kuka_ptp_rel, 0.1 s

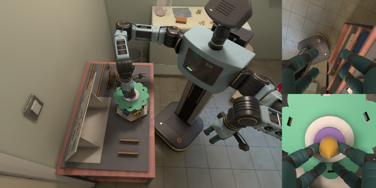R joints 94 57 -85 113 -86 97 166, 439 -215 190, 1 0 -100, 33 94 0, 24, tips 18 -20 131, 19 21 131, -19 12 129, -19 -13 129. L joints 116 67 -85 122 -65 109 34, 360 249 307, 0 0 -100, 91 -41 0, 33, tips 19 25 131, 19 -25 131, -19 -25 131, -19 25 131. Torso joints 730. Base. Camera 717 186 936, -37 -39 -84, -72 69 0

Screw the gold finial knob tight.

R: GRIP(30.7)
R: SET_thumb({thumb_x 0.0, thumb_y -2.4, thumb_z 0.1})
R: SET_index({index_x 0.0, index_y 2.3, index_z 0.1})
R: SET_middle({middle_x 0.0, middle_y 2.7, middle_z 0.9})
R: SET_ring({ring_x 0.0, ring_y -1.9, ring_z 0.0})
L: GRIP(33.2)
